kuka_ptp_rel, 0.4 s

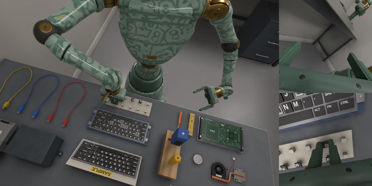R joints 92 39 -114 111 -126 79 64, 411 -172 878, 1 0 -100, -19 -98 0, 15. L joints -8 42 -20 56 -55 94 -138, 281 331 747, 46 -88 -9, -74 -44 51, 110. Torso joints 356. Base. Camera 786 -64 1658, -49 2 -87, -8 99 7

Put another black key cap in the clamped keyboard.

R: PTP_REL {A1 1.83, A2 -0.70, A3 -0.90, A4 -0.35, A5 1.93, A6 -0.57, A7 -9.34}
R: GRIP(0.0)
L: PTP_REL {A1 0.05, A2 -0.01, A3 -0.03, A4 -0.09, A5 -0.02, A6 0.08, A7 -0.05}
